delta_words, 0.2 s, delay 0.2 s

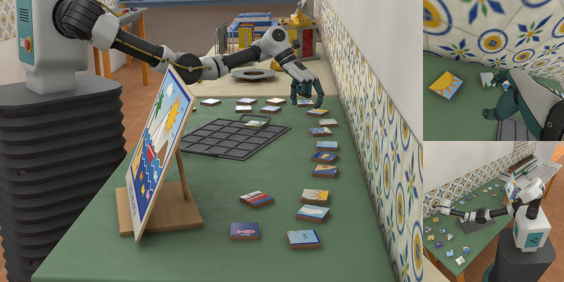R 280 475 1827, 0 100 0, 79 0 -61, 64, tips 15 7 124, 24 86 125, 7 86 125, -10 40 66, -21 39 60. Base. Camera 1341, -1 31 95, 100 4 0

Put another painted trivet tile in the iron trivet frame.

R right 0 open 1t500500500i500500500m500501500r500500500l500500500 B570538494
